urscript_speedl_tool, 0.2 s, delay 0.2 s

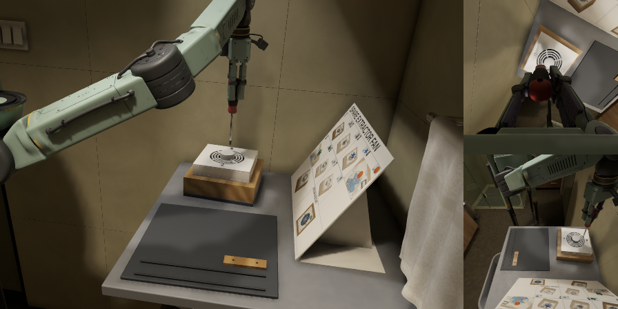R 21 235 1013, 1 99 10, 29 9 -95, 31. Base. Camera 522, 3 39 92, 100 -7 0

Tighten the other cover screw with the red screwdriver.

speedl(in_tool([-0.089, 0.051, -0.005, -0.07, -0.13, -2.08]), a=5)
rq_move(213)
set_base([0.000, 0.000, 0.00])
